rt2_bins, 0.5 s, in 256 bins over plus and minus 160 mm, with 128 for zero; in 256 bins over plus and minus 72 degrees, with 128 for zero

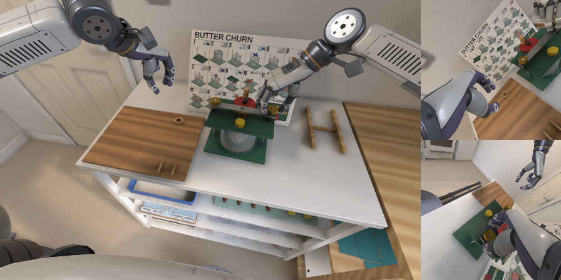R 558 -77 180, 0 0 -100, -23 97 0, 31, tips 15 24 124, 24 70 125, 6 70 125, -10 40 66, -21 39 60. L 532 240 231, 0 0 -100, -95 32 0, 30, tips 15 -24 124, 24 -69 125, 6 -70 126, -10 -40 66, -21 -39 59. Base. Head 12 51. Camera 125 15 531, 62 13 -77, 21 -98 0

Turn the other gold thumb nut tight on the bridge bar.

0 128 128 128 129 128 192 197 129 133 127 128 124 128 128 124 128 128 128 128 128 128 128 128 128 128 128 128 128 173 128 128 128 128 128 128 128 128 128 128 128 128 128 128 128 128 128 128 128 128
